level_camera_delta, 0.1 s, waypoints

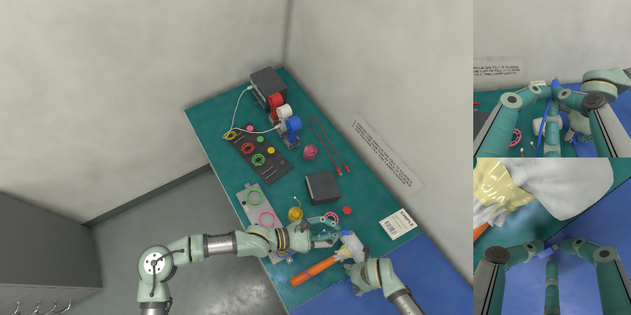R 346 1096 55, 0 100 -1, 73 0 -69, 27, tips 0 -21 146, 19 11 146, -19 11 146. L 227 814 165, 98 13 12, 17 -61 -77, 3, tips 0 8 146, 9 -4 146, -9 -5 147. Base. Camera 1116, -7 88 46, 100 8 0

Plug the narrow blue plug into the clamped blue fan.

R500506500500500500499t500501500i500500500m500500500 L500500500499500500497t500495497i494504496m507505495 B500499500
